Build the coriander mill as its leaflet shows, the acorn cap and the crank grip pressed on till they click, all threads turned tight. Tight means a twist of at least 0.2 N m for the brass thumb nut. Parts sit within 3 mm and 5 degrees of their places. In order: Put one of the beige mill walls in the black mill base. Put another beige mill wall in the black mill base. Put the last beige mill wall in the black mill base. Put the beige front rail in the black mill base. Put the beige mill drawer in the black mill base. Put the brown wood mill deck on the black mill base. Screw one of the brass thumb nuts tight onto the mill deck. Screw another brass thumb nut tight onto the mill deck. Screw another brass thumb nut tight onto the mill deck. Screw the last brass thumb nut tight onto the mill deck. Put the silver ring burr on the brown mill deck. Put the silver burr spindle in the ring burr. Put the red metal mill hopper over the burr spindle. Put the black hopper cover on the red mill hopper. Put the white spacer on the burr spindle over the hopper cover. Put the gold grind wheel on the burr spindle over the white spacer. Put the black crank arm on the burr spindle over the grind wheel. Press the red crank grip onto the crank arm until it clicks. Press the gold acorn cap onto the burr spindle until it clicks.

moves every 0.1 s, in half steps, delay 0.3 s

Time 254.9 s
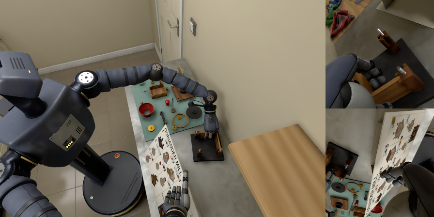C555 R510662287516524596491597477096t515488623i521606624m504606625r487607622l472604602e427649242 L549736371502600497497503600033t515477625i523429625m506429625r490459561l479461557e481664423

L500494500
L499474502
L497450508500498500500
L493422525500490500500
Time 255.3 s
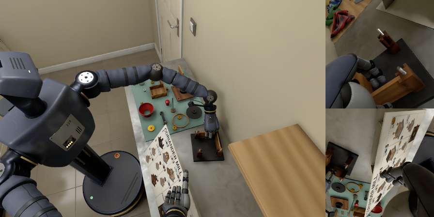C555 R510662287516524596491597477096t515488623i521606624m504606625r487607622l472604602e427649242 L549736371502600497497503600034t515478625i523429625m506429625r490460565l479461560e481664423

L488408549500480500500
L482416579500468500500e456448587
L476436600500458503500
L473454613500454503500
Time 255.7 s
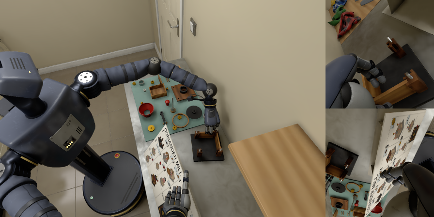C555 R510662286516524596491597477096t515488623i521606624m504606625r487607622l472604602e427649242 L548723375502600498491503600034t515478625i523429625m506429625r490460566l479461560e479659429

L472470618500452500500
L471482619500452500500
L473488620500450503500
L473494620500450503500
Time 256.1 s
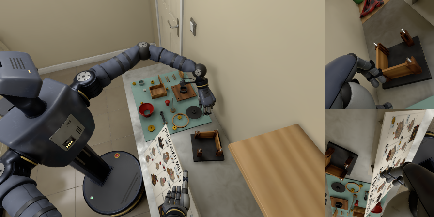C555 R510662287516524596491597477096t515488623i521606624m504606625r487607622l472604602e427649242 L543710397502600499460502592034t515478625i523429625m506429625r490460566l479461560e466651449

L472500622500450500500
L472504622500450500500
L472508622500450503500
L472514622500450503500
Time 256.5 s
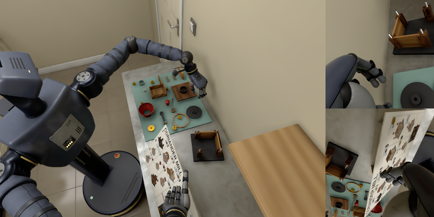C555 R510662287516524596491597477096t515488623i521606624m504606625r487607622l472604602e427649242 L537708424502600500429502570034t515478625i523429625m506429625r490460566l479461560e447651464

L473516620502450501500e445506518
Re503502500 L473520620502450501500e451508515
L473522620500452500500
L473526620500452500500
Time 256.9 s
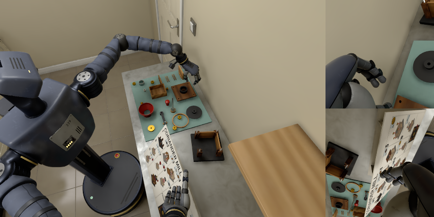C555 R510662287516524596491597477096t515488623i521606624m504606625r487607622l472604602e427649242 L530711451501600500408501538034t515478625i523429625m506429625r490460566l479461560e432651471

L471530619502450501500
L474534616502452501500
L476538610500454500500
L479538593500462500500
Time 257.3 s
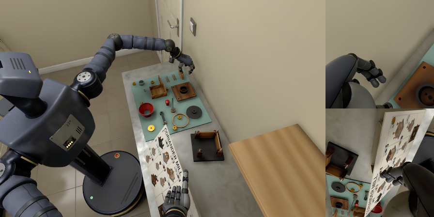C555 R510662287516524596491597477096t515488623i521606624m504606625r487607622l472604602e427650242 L524716478501600500400501501034t515478625i523429625m506429625r490460566l479461560e423652473

L485538569502472501500
L492534537502484501500
L497526513
L499514504
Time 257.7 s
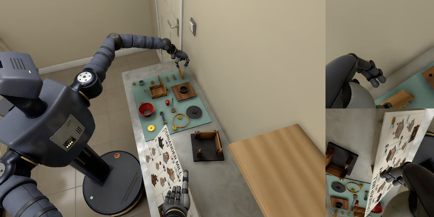C555 R510662287516524596491597477096t515488623i521606624m504606625r487607622l472604602e427650242 L519724500500600499405500470034t515478625i523429625m506429625r490460566l479461560e422651473

hold
hold
L501502498t500499500
L500514497501500498500t500494500i500504500m500505500
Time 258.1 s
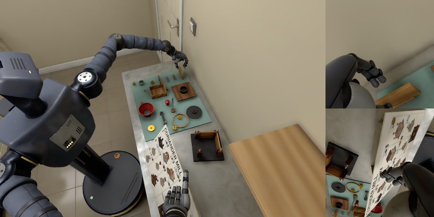C555 R510662287516524596491597477096t515488623i521606624m504606625r487607622l472604602e427650242 L518729503500600500406500466034t515478625i523429625m506429625r490460566l479461560e425651473

L498528499
L500534500t500495500i500504500
L500532500t500495500i500505500m500505500
L500524500t500496500m500505500
L498518499t500496500i500505500
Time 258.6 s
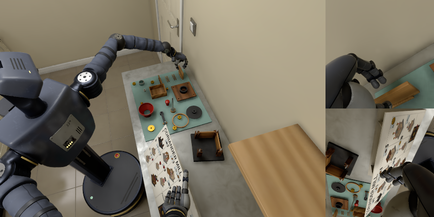C555 R510662287516524596491597477096t515488623i521606624m504606625r487607622l472604602e427650242 L518732503500600500406501466027t515474625i523432625m506432625r490460566l479461560e426652473

Lt500495500i500505500m500505500
L499502502t500495500i500505500m500505500
Lt500495500i500505500m500505500
Lt500495500i500505500m500505500
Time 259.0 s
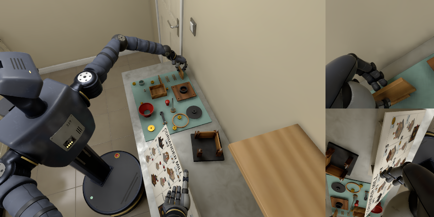C555 R510662287516524596491597477096t515488623i521606624m504606625r487607622l472604602e427650242 L519738503500600500406501466017t515469625i523437625m506437625r490460566l479461560e429652472

Lt500495500i500505500m500505500
Lt500500499i500505500m501500500
Lt500498499i500503500m500501499
Lt501490497i499503499m500504498l500500499
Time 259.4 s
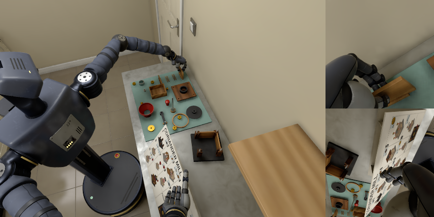C555 R510662287516524596491597477096t515488623i521606624m504606625r487607622l472604602e427650242 L518738503500600500406501466006t515464625i523443625m506443625r490460566l479461560e430652472

Lt502481494i499506497m499508496r500500497l501500497
Lt502477491i498509495m499510495
Lt502479492r500500497
Li498510496m499510495r500500497l501500498
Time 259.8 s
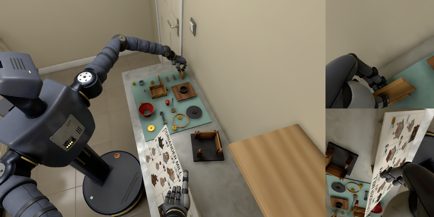C555 R510662287516524596491597477096t515488623i521606624m504606625r487607622l472604602e427650242 L518738503501600500406501466004t515464625i524445626m506444625r490460566l478461560e429652472

Ll500500498
Lr500500497l500500498
Lr500500497l500500498
hold
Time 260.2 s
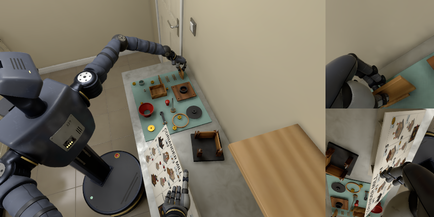C555 R510662287516524596491597477096t515488623i521606624m504606625r487607622l472604602e427650242 L518738503500600500406501466002t515461624i524445625m506444625r490460562l479461556e429652472

L501496498r500499497l500499498
L500482497
L500464493500502500500e475502506
L504450468500510500500i497511496r499499499l500499498
L512440439500520500500
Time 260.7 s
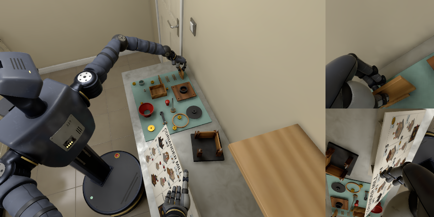C555 R510662287516524596491597477096t515488623i521606624m504606625r487607622l472604602e427650242 L519738503500600500406501466002t515461624i524445625m506444625r491460558l479460553e429652472

L516444411503530500500
L519452393503536500500r500498499
L524458384500538500500
L525464383500538500500
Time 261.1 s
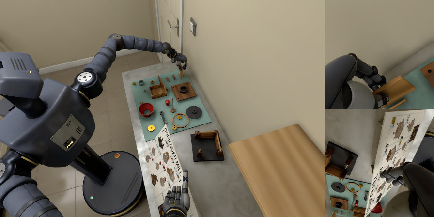C555 R510662287516524596491597477096t515488623i521606624m504606625r487607622l472604602e428650242 L520728496501600500404501473002t515461624i524445626m505444625r490459557l478459551e424652473

L523470382500540500500
L522474380500540500500
L523474379500540500500
L523476379500540500500
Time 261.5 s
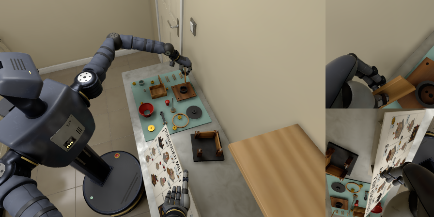C555 R510662287516524596491597477096t515488623i521606624m504606625r487607622l472604602e428650242 L525719472501600502400501501002t515461624i524445626m505444625r490457556l478459551e423651473

L523478379500540500500
L523480379500540497500
L523482379500540497500
L522484380500540500500
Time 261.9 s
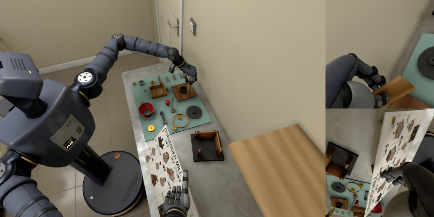C555 R510662287516524596491597477096t515488623i521606624m504606625r487607622l472604602e428650242 L530713446502600503405501531002t515461624i524445626m505444625r490457556l478459551e430651471

L522486380500540500500e571494464
L524488380501538498500
L523490379500538497500
L523492379498540499500
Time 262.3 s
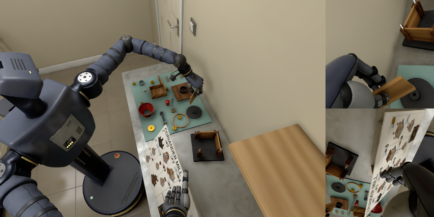C555 R510662287516524596491597477096t515488623i521606624m504606625r487607622l472604602e428650242 L535709419504600502419502559002t515461624i524445626m505444625r490457556l478459551e443652466

L523492379500540497500
L523496379501540498500
L523498379501540498500
L523502379500540497500e570482410
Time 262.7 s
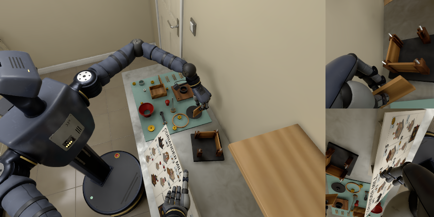C555 R510662287516524596491597477096t515488623i521606624m504606625r487607622l472604602e427649242 L540707392505600501440502580002t515461624i524445626m505444625r490457556l478459551e459652455

L523508379498540499500e561484401
L522512386500538497500t501481493i497512495l500499500e557506393
L515530405498532499500
L513534434498522499500
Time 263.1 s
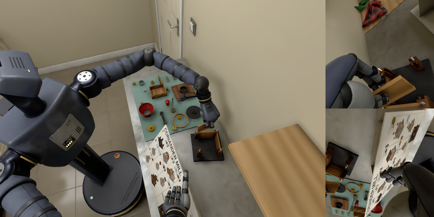C555 R510662287516524596491597477096t515488623i521606624m504606625r487607622l472604602e427649242 L545707365506600500468502595002t515461624i524445626m505444625r490457556l478459551e475652437

L506534466498512499500
L501530488
L500518500
hold
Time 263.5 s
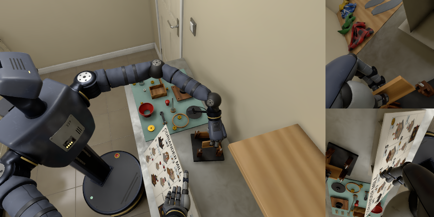C555 R510662286516524596491597477096t515488623i521606624m504606625r487607622l472604602e427649242 L549712344506600498491503600002t514461624i522445625m505444625r490457556l478458551e484655417

hold
hold
L499502502
L498506503503504500500
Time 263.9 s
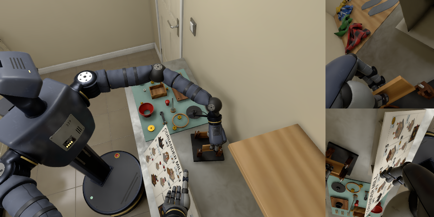C555 R510662287516524596491597477096t515488623i521606624m504606625r487607622l472604602e427649242 L549716343507600497493504600002t514461624i522445625m505444625r490457556l478458551e485658414

L498510503
L498510499502502501500
L498508499
L496504499
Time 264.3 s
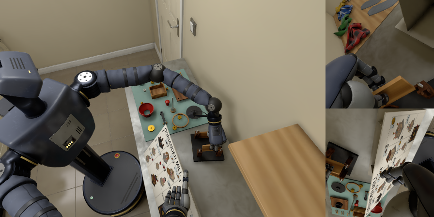C555 R510662287516524596491597477096t515488623i521606624m504606625r487607622l472604602e427649242 L549717343507600498494503600002t514461624i522445625m505444625r490457556l478458551e485658414

L496502499499500502500
L500504500499500504500
L503506500501500506500
L506508499501500506500
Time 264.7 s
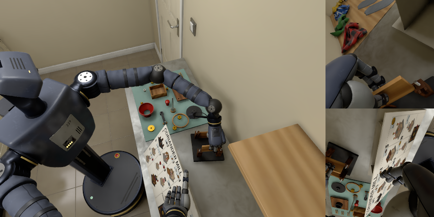C555 R510662287516524596491597477096t515488623i521606624m504606625r487607622l472604602e427649242 L549719343506600498495502600002t514461624i522445625m505444625r490457556l478458551e485659414

L506510499501500506500
L504512501500500507500
L502508501
hold
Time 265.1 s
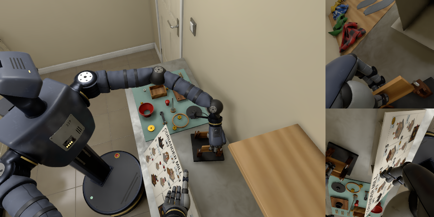C555 R510662287516524596491597477096t515488623i521606624m504606625r487607622l472604602e427649242 L549720343503600498495502600002t514461624i522445625m505444625r490457556l478458551e485660411

hold
L500510500
L500524500
L498540499
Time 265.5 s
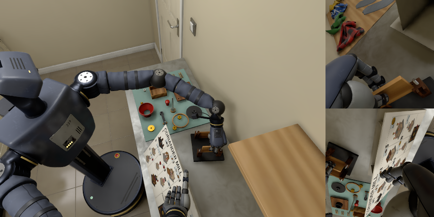C555 R510662287516524596491597477096t515488623i521606624m504606625r487607622l472604602e427649242 L550722343499600498495502600002t514461624i522445625m505444625r490457556l478458551e486662409

L498548499
L500544500e498518486
L500536500e501510486
L498526499e501512488
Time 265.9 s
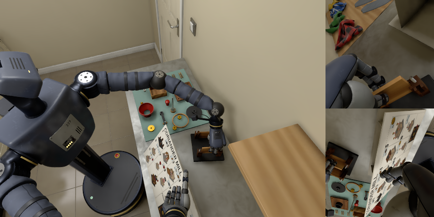C555 R510662287516524596491597477096t515488623i521606624m504606625r487607622l472604602e427649242 L550727343499600498495502600002t514461624i522445625m505444625r490457556l478458551e486664407

L499518502
hold
L500502500
hold
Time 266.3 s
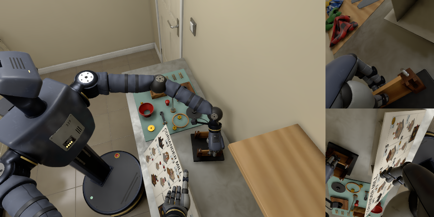C555 R510662287516524596491597477096t515488623i521606624m504606625r487607622l472604602e427649242 L550735343499600498495502600002t514461624i522445625m505444625r490457556l478458551e485668404

hold
Lt500490497i500506498m500505498
Lt501500500i500501500m500501500
Lt500501500i500498500m500498500
Lt500502500i499497500m500497500
L500500500t500503500i500496500m500496500
Lt500508500i500492500m500492500r500501502l500501501
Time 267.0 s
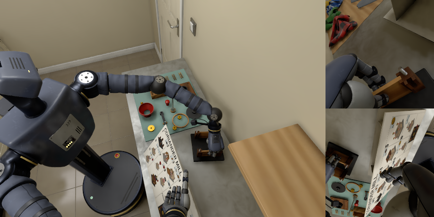C555 R510662287516524596491597477096t515488623i521606624m504606625r487607622l472604602e427649242 L550736343500600498495502600003t514462625i523445626m505444625r490457556l478458551e485668404

L500498500t500514500i500487500m500487500r500503503l501503503
Li501489500r500501505l500502504
Lm501494500r500501503l501502506
Lm501498500r500499505
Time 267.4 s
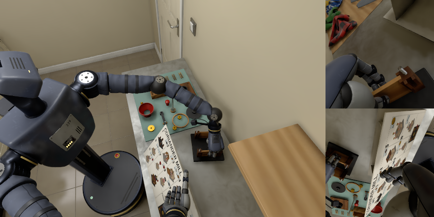C555 R510662287516524596491597477096t515488623i521606624m504606625r487607622l472604602e427649242 L550737343499600498495502600011t514466625i523440626m505439625r490457556l478458551e485668404

Lr500501505l501500504
Lt501500500r500501505
Ll500500502
hold
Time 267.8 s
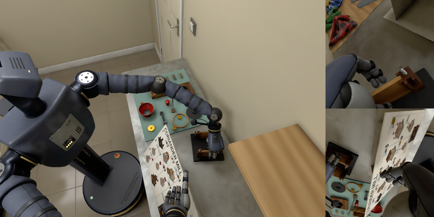C555 R510662287516524596491597477096t515488623i521606624m504606625r487607622l472604602e427649242 L550736343500600498495502600034t514478625i523429626m506429625r490459561l478461557e485668404

hold
hold
L500486500
L499464502
L496438515500496500500
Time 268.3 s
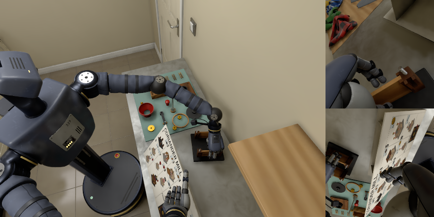C555 R510662287516524596491597477096t515488623i521606624m504606625r487607622l472604602e427649242 L550736343500600498495502600034t515478625i524429626m506429625r490460566l478461560e485668404

L493416535499486502500
L488414564500474500500e479444600
L479430593500462500500e464444619
L470452611499456502500
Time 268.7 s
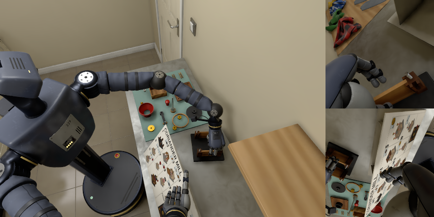C555 R510662286516524596491597477096t515488623i521606624m504606625r487607622l472604602e427649242 L549727345500600498492502600034t515478625i524429626m506429625r490460566l478461560e485665409

L462472618499454502500
L460486618502454501500
L456494615502454501500
L454502616499454502500
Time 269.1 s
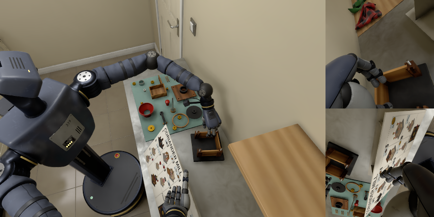C555 R510662287516524596491597477096t515488623i521606624m504606625r487607622l472604602e427649242 L544713366501600498464502593034t515478625i524429626m506429625r490460566l478461560e477654433

L451506616499456502500
L449510615502458501500
L449514615502458501500
L448516614502458501500
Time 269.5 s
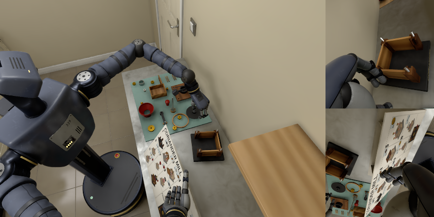C555 R510662287516524596491597477096t515488623i521606624m504606625r487607622l472604602e427649242 L535712392501600498433502575034t515478625i524429626m506429625r490460566l478461560e459651456

L444518611502460501500e405502538
Re503502500 L443520610502462501500e404506532
L443522610500462503500e407504522
L443522607499462502500e411498517
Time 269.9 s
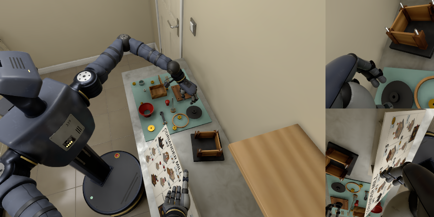C555 R510662287516524596491597477096t515488623i521606624m504606625r487607622l472604602e427649242 L523715417501600499413502550034t515478625i524429626m506429625r490460566l478461560e437651469

L440526608500462500500e413494511
L438528606502462501500e421496507
L438528606502464501500e425498503
L437528605502466501500e430500499
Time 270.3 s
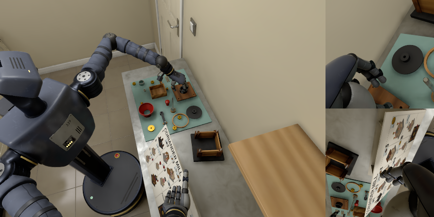C555 R510662287516524596491597477096t515488623i521606624m504606625r487607622l472604602e427649242 L510720442501600499403501522034t515478625i524429626m506429625r490460566l478461560e417651474

L435530604502466501500e435500496
L433534603500466500500e444502494
Re501500498 L433536603500466500500e448506492
L440536590502470501500e461506492
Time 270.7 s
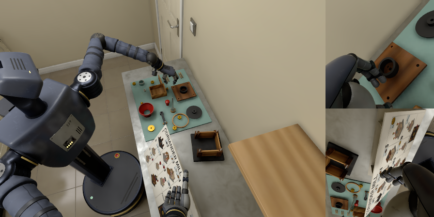C555 R510662287516524596491597477096t515488623i521606624m504606625r487607622l472604602e427650242 L497727465501600500400501495034t515478625i524429626m506429625r490460566l478461560e399651475

L451536571502478501500e472508494
L465532549500484500500e485512496
L482530527500492500500e494514498
L493522510e504508501
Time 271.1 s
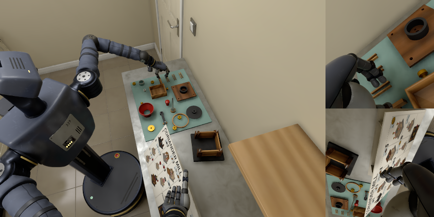C555 R510662287516524596491597477096t515488623i521606624m504606625r487607622l472604602e428650242 L483735486500600500404500472034t515478625i524429626m506429625r490460566l478461560e388651473

Le504504501
L500500500
hold
hold
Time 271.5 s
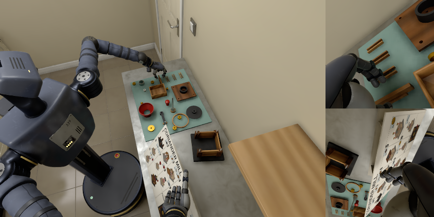C555 R510662287516524596491597477096t515488623i521606624m504606625r487607622l472604602e427650242 L479740491500600500406500467034t515478625i524429626m506429625r490460566l478461560e387653473

L500510500t500493500i500506500m500505500
L500520500
L500522500500498500500i500506500m500505500
L500522500t500494500i500507500m500505500
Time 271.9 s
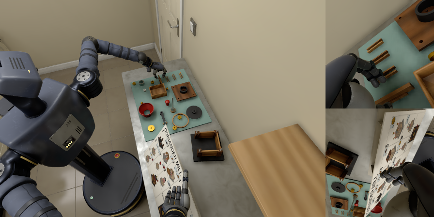C555 R510662287516524596491597477096t515488623i521606624m504606625r487607622l472604602e427650242 L479740491500600500406500467034t515478625i524429626m506429625r490460566l478461560e387654473

L500518500t500495500i500506500m500505500
L498512499t500495500i500507500m500505500
Lt500494500i500507500m500505500
Lt500494500i500507500m500505500
